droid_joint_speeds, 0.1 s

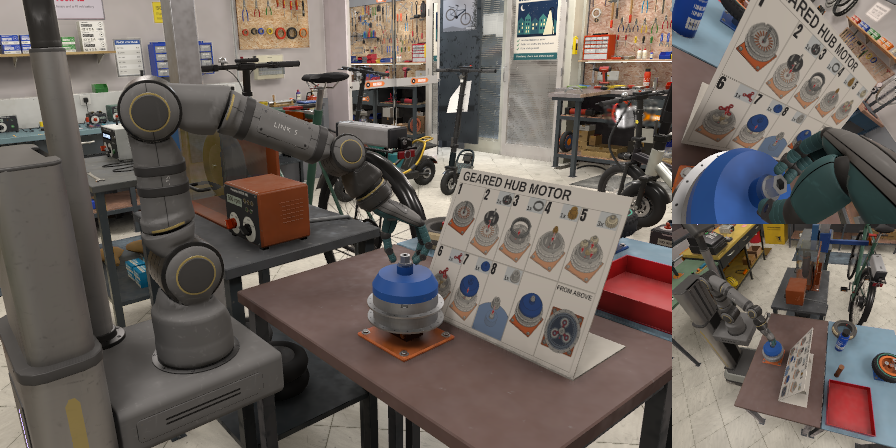R joints 4 -13 -17 127 -25 33 33, 401 -164 162, -1 1 -100, 78 -62 -1, 27, tips 13 20 104, 17 59 105, 3 60 105. Torso joints 466. Base. Camera -260 -860 520, 57 77 -29, 80 -60 -4

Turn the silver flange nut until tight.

[-1.67, -0.17, -2.01, -0.26, 1.49, 0.30, -3.15, 0.66, 0.000, 0.000, 0.000, 0.000, 0.000, 0.000, 0.000, 0.000, 0.000, 0.000, 0.000, 0.000, 0.00]
